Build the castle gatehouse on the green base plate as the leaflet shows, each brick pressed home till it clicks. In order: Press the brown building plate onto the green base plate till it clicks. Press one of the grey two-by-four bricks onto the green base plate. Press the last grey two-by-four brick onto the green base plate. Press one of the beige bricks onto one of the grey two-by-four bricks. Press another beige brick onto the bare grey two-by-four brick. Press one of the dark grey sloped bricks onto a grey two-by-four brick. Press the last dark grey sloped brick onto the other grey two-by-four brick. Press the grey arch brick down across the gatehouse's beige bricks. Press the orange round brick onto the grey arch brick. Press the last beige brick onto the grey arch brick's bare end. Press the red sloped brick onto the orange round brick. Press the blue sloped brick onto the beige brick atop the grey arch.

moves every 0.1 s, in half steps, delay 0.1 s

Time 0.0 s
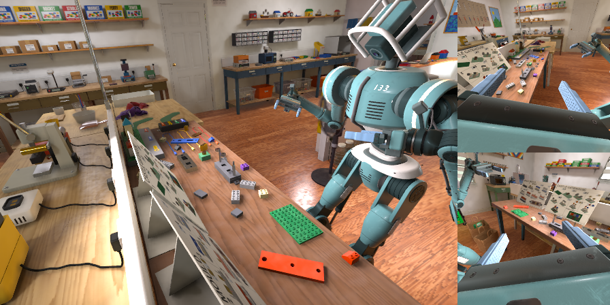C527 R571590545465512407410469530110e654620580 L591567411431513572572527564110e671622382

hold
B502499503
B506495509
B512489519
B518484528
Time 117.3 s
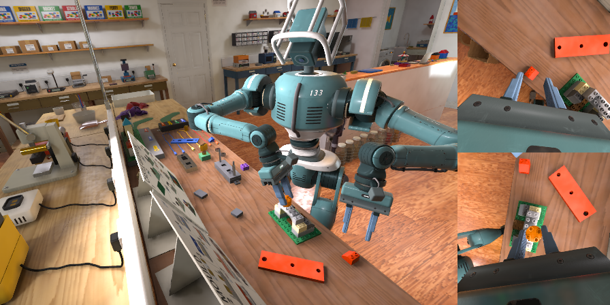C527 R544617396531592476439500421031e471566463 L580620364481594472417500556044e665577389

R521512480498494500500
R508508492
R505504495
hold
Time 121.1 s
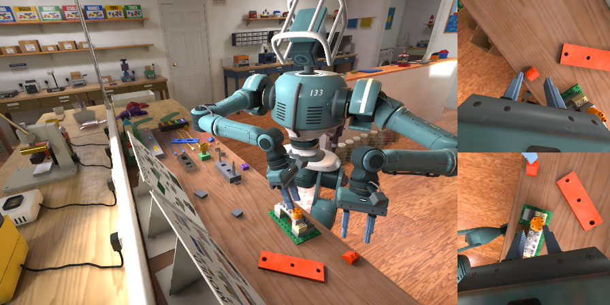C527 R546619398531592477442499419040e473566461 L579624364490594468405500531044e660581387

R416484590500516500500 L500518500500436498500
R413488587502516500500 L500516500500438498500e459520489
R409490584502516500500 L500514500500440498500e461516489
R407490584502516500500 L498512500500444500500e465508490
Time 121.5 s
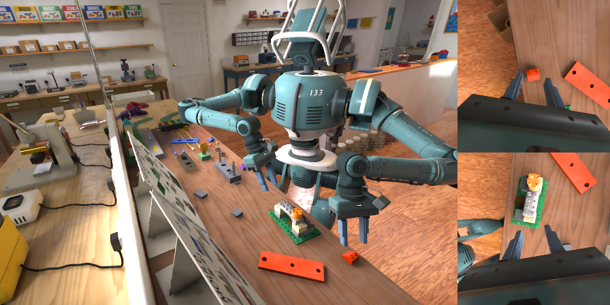C527 R529615417528592473433499426044e457564482 L579628364506594468401500483044e651586385

R403490583502516500500 L498510500500456500500e476494488
R404492579502518500500 L500504500500472500500e486488491
R402494578500518500500 L502502500500486500500
R402494578500516500500
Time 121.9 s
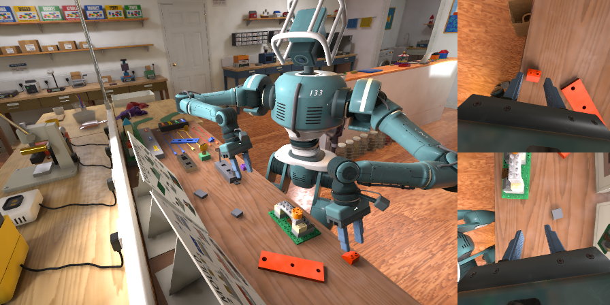C527 R509613435525592470424500435044e450562512 L579630364516595471412500452044e646586382

R400494578502516500500
R401496574502516502500
R399498574502518502500
R400498570502518500500
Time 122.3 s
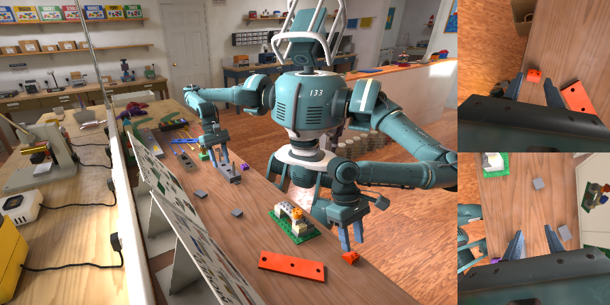C527 R484611453520592467415499447044e457560548 L579630364516595472413500451044e646586382

R396498569500518500500
R396500569500516500500
R397502567502516500500e535498553
R395504564502518500500e528502539
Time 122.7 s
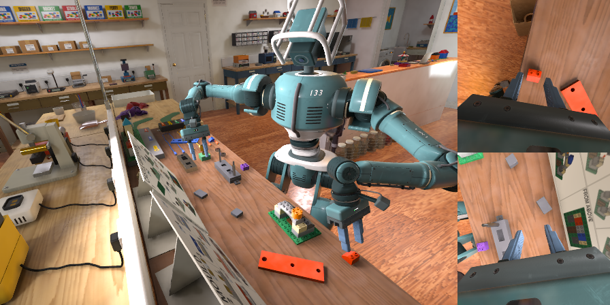C527 R465611466517592464410500457044e464559561 L579630364516595472413500451044e646586382

R392506562500518502500e520502527 L498500500
R391510557500518502500e513500515
R388516552500518500500e500502500
R388520542502516500500
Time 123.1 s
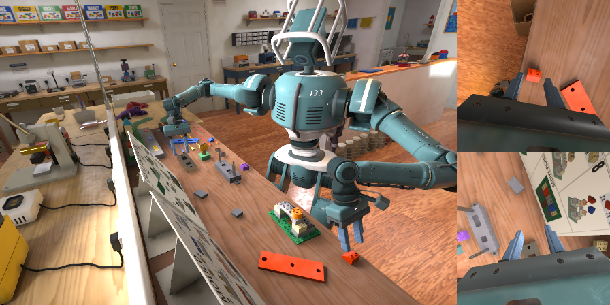C527 R441612480512592463405500469044e469559567 L579630364516595471413500451044e646586382

R386524532502514500500
R386530521500514500500
R386540513500514502500
R388546505502514502500
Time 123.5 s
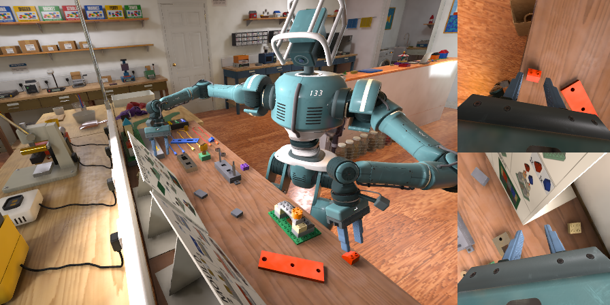C527 R416617487508592462402501480044e465560562 L579630364516595472413500451044e646586382

R400548496502510500500
R417548494500506500500
R442540493500504502500
R464528494
